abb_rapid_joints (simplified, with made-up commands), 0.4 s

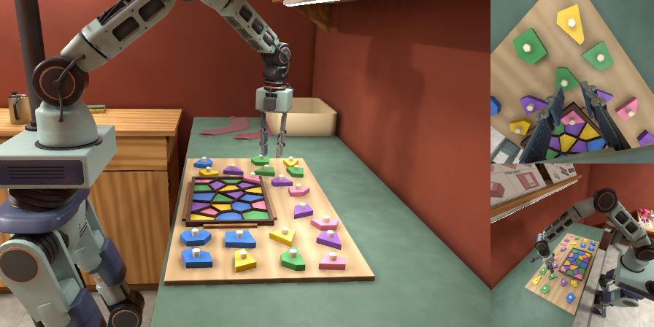R joints -9 46 24 85 -21 53 -26, 546 235 96, 0 0 -100, 91 -42 0, 34. Torso joints 417. Base. Camera 386 -1007 477, 6 94 -32, 100 -6 2
MoveAbsJ [-8.8,46.1,23.7,85.1,-20.9,53.5,-26.3], v10, fine, tool0;
g_MoveTo 34.0;
Set_torso [417.4];
Set_base [0.0,0.0,0.0];

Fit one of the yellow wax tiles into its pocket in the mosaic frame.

MoveAbsJ [-17.2,59.3,22.4,59.2,-21.2,64.9,-25.2], v300, fine, tool0;
